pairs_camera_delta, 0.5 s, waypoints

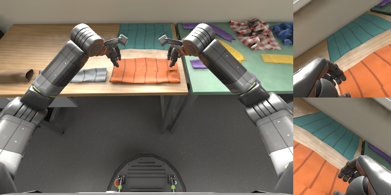R 113 -171 612, -13 48 87, -2 -88 48, 28, tips 15 25 124, 21 68 125, 4 68 125, -13 69 121, -27 71 109. L -136 -170 610, 14 48 87, 0 87 -48, 27, tips 15 -26 124, 21 -68 125, 4 -68 125, -13 -68 122, -28 -70 109. Base. Head 0 52. Camera 1271, 0 -50 -86

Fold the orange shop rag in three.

R: position x=+0 y=+7 z=-3 rotation rx=-0.1 ry=+0.0 rz=+0.0 grip=+29 thumb thumb_x=+0 thumb_y=-16 thumb_z=+0 index index_x=+0 index_y=+16 index_z=+0 middle middle_x=+0 middle_y=+16 middle_z=+0 ring ring_x=+0 ring_y=+16 ring_z=+0 little little_x=+0 little_y=+16 little_z=+0 | L: position x=+0 y=+7 z=-3 rotation rx=-0.1 ry=+0.0 rz=+0.0 grip=+29 thumb thumb_x=+0 thumb_y=+17 thumb_z=+0 index index_x=+0 index_y=-16 index_z=+0 middle middle_x=+0 middle_y=-16 middle_z=+0 ring ring_x=+0 ring_y=-16 ring_z=+0 little little_x=+0 little_y=-15 little_z=+0 | base forward=+0 left=+0 turn_left=+0.0 | head pan=-0.1 tilt=+0.0
